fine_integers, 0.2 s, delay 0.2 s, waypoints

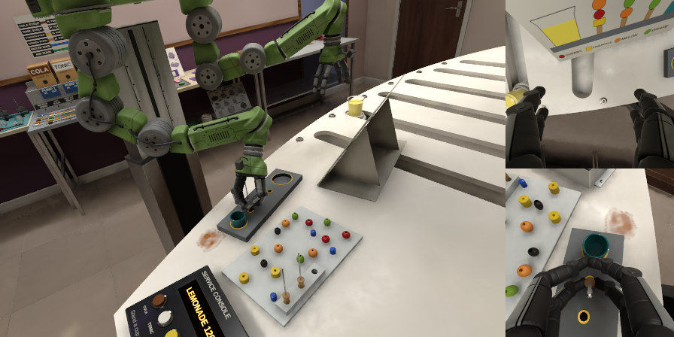R 413 -109 49, 11 -53 -84, -98 -20 0, 0, tips 18 -8 143, 18 4 142, -18 11 145, -18 -11 145. L 447 442 241, 0 0 -100, -28 -96 0, 126, tips 18 74 147, 18 -74 147, -18 -74 147, -18 74 147. Base. Camera 881 -604 595, -55 65 -52, 80 58 -14
41302,-10898,4903,20942,-17168,6193,0,1843,-752,14302,1842,377,14194,-1842,1076,14545,-1842,-1113,14523,44738,44238,24135,-31094,4431,-13,12610,1842,7400,14657,1842,-7408,14653,-1842,-7408,14653,-1842,7408,14653,0,0,0

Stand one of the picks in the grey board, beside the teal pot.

41276,-10859,5440,20927,-17131,6253,3487,1843,-2552,14602,1842,2577,14694,-1842,2503,14704,-1842,-2474,14686,44778,44199,24090,-31108,4264,-51,12610,1842,7401,14657,1842,-7408,14653,-1842,-7408,14653,-1842,7408,14653,15,23,4
